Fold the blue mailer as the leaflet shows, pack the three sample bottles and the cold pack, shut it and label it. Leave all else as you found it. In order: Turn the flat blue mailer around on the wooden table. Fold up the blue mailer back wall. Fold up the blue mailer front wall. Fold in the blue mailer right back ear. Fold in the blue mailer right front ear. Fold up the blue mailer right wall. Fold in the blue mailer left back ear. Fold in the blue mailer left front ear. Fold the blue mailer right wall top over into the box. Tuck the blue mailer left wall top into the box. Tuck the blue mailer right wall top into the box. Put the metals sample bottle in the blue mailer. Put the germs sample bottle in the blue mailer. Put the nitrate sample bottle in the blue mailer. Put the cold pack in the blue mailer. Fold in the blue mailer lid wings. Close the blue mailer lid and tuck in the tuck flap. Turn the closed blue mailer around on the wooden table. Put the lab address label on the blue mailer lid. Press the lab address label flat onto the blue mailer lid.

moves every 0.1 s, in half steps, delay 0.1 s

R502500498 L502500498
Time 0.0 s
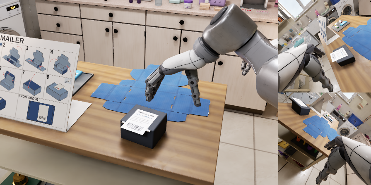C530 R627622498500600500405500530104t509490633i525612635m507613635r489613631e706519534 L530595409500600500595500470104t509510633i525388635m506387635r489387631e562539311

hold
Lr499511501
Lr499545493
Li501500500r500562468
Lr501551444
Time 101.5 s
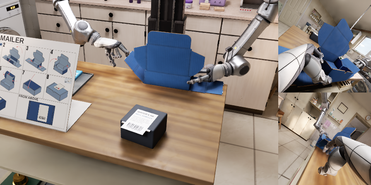C530 R487638558540591487586458472056t513515634i525586636m507587635r490543572e403564633 L566641536408523532535512593076t512492635i522455569m504345619r489457571e654560568

R532456489
R539460490
R543470489
R541480490
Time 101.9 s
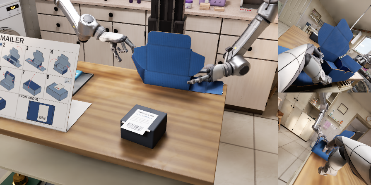C530 R495629555540591487586458472056t513515634i525586636m507586635r490543572e404559626 L566641536408523532535512593076t512492635i522455569m504345619r489457571e655560568

R541484490
R538486488
R535490491
R522494496m500501500
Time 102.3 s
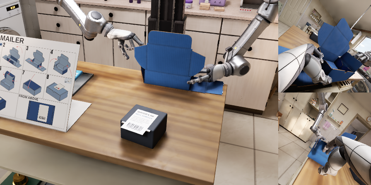C530 R503626553540591487586458472056t513515634i525586636m507586635r490543572e407558620 L566641536408523532535512593076t512492635i522455569m504345619r489457571e655560568

hold
hold
hold
hold
R519500494m501502500
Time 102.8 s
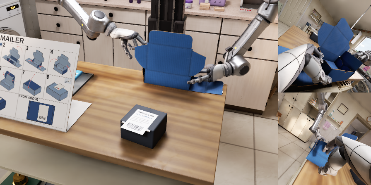C530 R505625552540591487586458472056t513515634i525586636m507586635r490543572e407558620 L566641536408523532535512593076t512492635i522455569m504345619r489457571e655560568

R536496488
R542494487499500496500 Lm502503503
R538494488499500494500 Lm503505505
R537502490497500495500m499502500 Lm503508507
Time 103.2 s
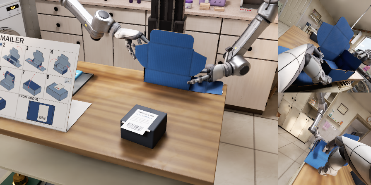C530 R512624549542590487586456472055t513515634i525585636m508586635r490543572e412560615 L567641536408523532535511593076t512491635i522455569m505343618r489457571e655560568

R539510490498500498500 Lm504513510
R539520490i501505500 Lm504514510
R535526491i501505500 Lm503514510
R527530494i501505500
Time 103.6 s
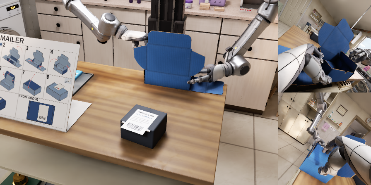C530 R520627547543589487585455473055t513515634i526585636m507587635r490543572e418565611 L567641536408523532535511593076t511492635i522455569m507345620r489457571e655560568

R522534496
R516538499i500501500m500501501
R510540500i499498500
R506526501t500502500i499500500
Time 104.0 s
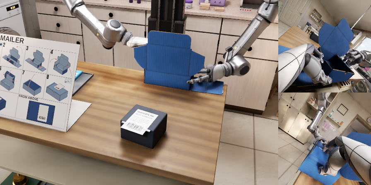C530 R524634545543589487585455473059t512513634i526589636m507588635r490543572e423571611 L566641536408523532535511593077t511493635i522455569m507345620r489457571e655560568

Rt501508500i499498500m500498500r500500498
Rt501510499i500497499m500496499r500500497
Rt501510499r500500497
R500504500t501509499i500499500r500500497
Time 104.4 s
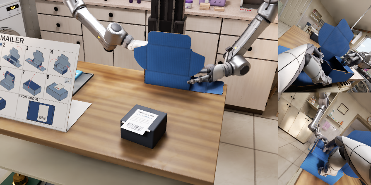C530 R525636545543589486585455472058t512513634i525586635m507588635r490543569e423572611 L567641536408523532535511593077t511493635i522455569m506345620r489457571e655560568

R500508498504500507500t501509500r500501498
R497512496506500517500t500508500
R499512496506500521500t500507500i500499500
R500512498506500521500t500505500i500498500m500496500
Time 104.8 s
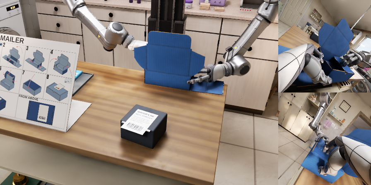C530 R524637545535593489588463471053t513517634i525586635m507587635r490544567e424564604 L567641536408523532535511593077t511493635i522455569m506345620r489457571e655560568

R496510501506500517500t499504500r500500501
R494510501502500512500t500506499i500496500m500496500
R494510501502500508500t500505499i500496500m500495500
R495508503t499505500i500496500
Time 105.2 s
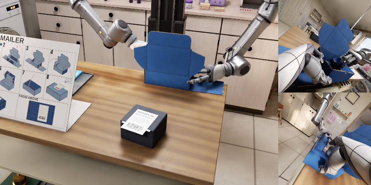C530 R523639545525596492592474470047t514521634i526584635m507584635r490544568e426557598 L566641536408523532535511593077t511494635i522455569m507345620r489457571e655560568

R495508503t499504500i500496500m500496500
R493508504t499504499i500496499m500495499
R493506504t499505499i499495499
R493506504499500496500t499504499m500495499
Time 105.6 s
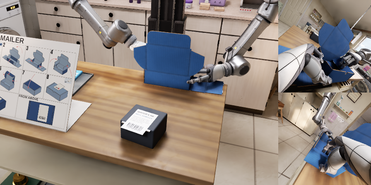C530 R522641545524597493592475470041t514524633i526581635m507581635r490544568e426557599 L566641536408523532535511593077t511494635i522455569m507346620r489457571e655560568

R493506504499500494500t498503500
R491508504497500496500t498503500i500497500
R493506504498502498500t498502500i500497500
R493506504500502498500t500503500
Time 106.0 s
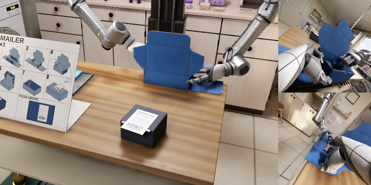C530 R521642545527596491591472471036t515527633i525580635m507580635r490545568e424561602 L566641536408523532535511593077t511494635i522455569m507346621r489457571e655560568

R493506504t500503500i500497500m499496500
R491508504t500503500i500497500
Rt500503500i500496500m500496500
R495506503t500503499m500496499
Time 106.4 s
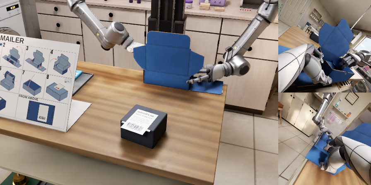C530 R520642546527596491591471470032t515530633i525578635m507578635r489545568e424561603 L566641536408522532535511593077t511494635i522455569m507346620r489457571e654560568

Rt500503499i500496499m500495499
Rt500503499i500496499
Rt499502500
R496508503t500503500i499496500m500496499r500499500
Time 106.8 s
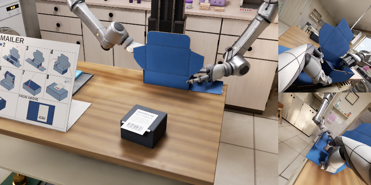C530 R520642546527596491591471470029t516532633i526576635m507576635r489545568e423561603 L566641536408522532535511593077t511494635i522455569m507346620r489457571e654560568

R496512503t500505500m500495499r500499499
R496516503t500506498i499495499m500494498
R496520503t500508498i500494499m500493499
R496524503t500510498i500494499r500499499
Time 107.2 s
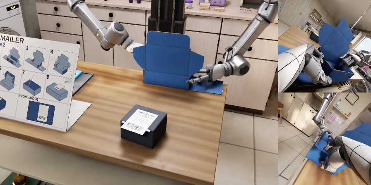C530 R520642546527596490591471471026t516533633i525574635m507574635r489546567e424562603 L566640536408522532535511593077t511494635i522455569m507345620r489457571e654560568

R497528505t500510498i499494499m499494499
R497532505t501512497i499494499m499494498
Rt501513497i499494499m499494498r500498500
R495532505t501514496m500494497
